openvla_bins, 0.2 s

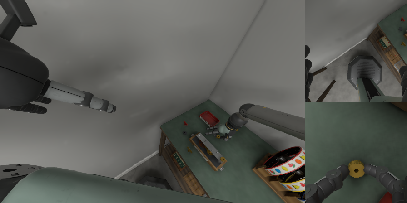R 488 257 749, 0 67 74, -87 -37 33, 19, tips 0 -19 145, 23 84 143, 0 18 146, -23 83 144. L -163 3 211, 6 30 95, 99 11 -10, 126, tips 0 76 145, 23 -74 147, 0 -74 147, -23 -74 147. Base. Camera 752, 0 -67 -74

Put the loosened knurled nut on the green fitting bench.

128 129 130 128 128 128 40 128 124 129 128 127 130 128 134 129 128 127 129 128 128 128 128 128 128 255 128 128 128 128 128 128 128 128 128 128 128 128 128 128 128
